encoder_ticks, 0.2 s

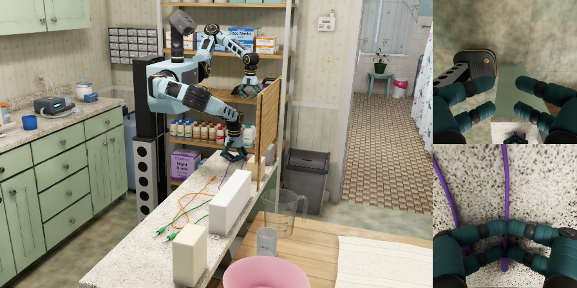R joints 92 36 -119 114 -100 63 79, 382 -109 853, 0 2 -100, -100 -2 0, 0, tips 19 -5 110, 19 8 110, -19 10 109, -19 -10 109. L joints 11 131 -12 133 -58 65 27, 327 339 1055, 0 0 -100, 100 0 0, 22, tips 19 19 109, 19 -19 109, -19 -19 109, -19 19 109. Torso joints 726. Base. Camera 905 -1812 1563, -32 89 -33, 94 34 1
3096,2461,699,3349,908,2768,2944,0,19,-5,110,19,8,110,-19,10,109,-19,-10,109,2171,3535,1908,3564,1392,2788,2356,22,19,19,109,19,-19,109,-19,-19,109,-19,19,109,726,0,0,2048

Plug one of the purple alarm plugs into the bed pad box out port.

3092,2461,698,3347,906,2763,2943,0,19,1,105,19,-2,103,-19,-1,102,-19,1,102,2170,3535,1909,3563,1393,2789,2356,22,19,19,109,19,-19,109,-19,-19,109,-19,19,109,726,0,0,2048
